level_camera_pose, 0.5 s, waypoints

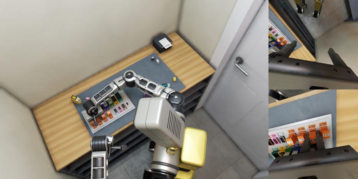R -324 1232 457, 0 100 0, -84 0 -54, 20. L -183 973 181, 0 100 0, -24 0 -97, 110. Base. Camera 1301, -6 88 48, 100 6 0
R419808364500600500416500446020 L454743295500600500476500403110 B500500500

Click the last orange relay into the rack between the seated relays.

R419817364500600500416500446000
